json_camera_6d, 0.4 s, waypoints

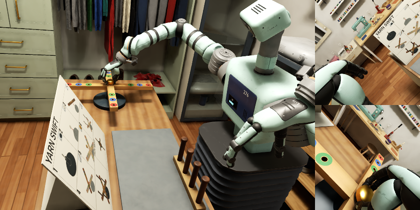R -224 -111 1160, -11 86 50, -96 3 -27, 24, tips 11 22 104, 19 59 105, 3 59 104. L 164 85 407, -12 86 50, 96 -2 27, 81, tips 13 10 103, 18 -89 104, 3 -90 105. Base. Camera 626, 13 -86 -50
{"right": {"position": [-0.224, -0.111, 1.160], "rotation": [0.251, 0.514, -0.821, -0.961, 0.033, -0.273], "gripper": 0.024, "thumb": [0.011, 0.022, 0.104], "index": [0.019, 0.059, 0.105], "middle": [0.003, 0.059, 0.104]}, "left": {"position": [0.164, 0.085, 0.407], "rotation": [-0.237, -0.514, 0.824, 0.963, -0.015, 0.267], "gripper": 0.081, "thumb": [0.013, 0.010, 0.103], "index": [0.018, -0.089, 0.104], "middle": [0.003, -0.090, 0.105]}, "base": [0.000, 0.000, 0.000]}

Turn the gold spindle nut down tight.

{"right": {"position": [-0.227, -0.112, 1.159], "rotation": [-0.550, 0.360, -0.754, -0.826, -0.366, 0.428], "gripper": 0.011, "thumb": [0.015, 0.032, 0.101], "index": [0.017, 0.052, 0.103], "middle": [0.003, 0.057, 0.104]}, "left": {"position": [0.165, 0.085, 0.407], "rotation": [-0.237, -0.514, 0.824, 0.963, -0.015, 0.268], "gripper": 0.081, "thumb": [0.013, 0.010, 0.103], "index": [0.018, -0.089, 0.104], "middle": [0.003, -0.090, 0.105]}, "base": [0.000, 0.000, 0.000]}
